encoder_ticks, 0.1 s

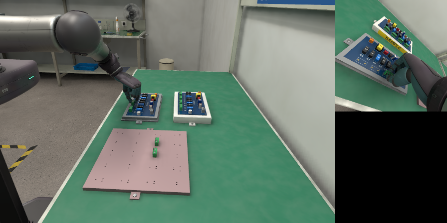R joints 9 87 71 111 49 -83 -68, 454 285 32, 1 0 -100, 100 -2 1, 1, tips 15 35 124, 16 57 125, 7 45 63, -10 42 56, -22 42 51. Torso joints 729. Base. Camera 646 -589 422, -4 89 -45, 100 6 2
2150,3041,2856,3307,2604,1107,1272,1,15,35,124,16,57,125,7,45,63,-10,42,56,-22,42,51,729,0,0,2048

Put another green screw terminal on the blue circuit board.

2150,3043,2853,3310,2601,1107,1276,1,16,47,121,18,46,122,6,45,63,-10,42,56,-21,41,51,729,0,0,2048
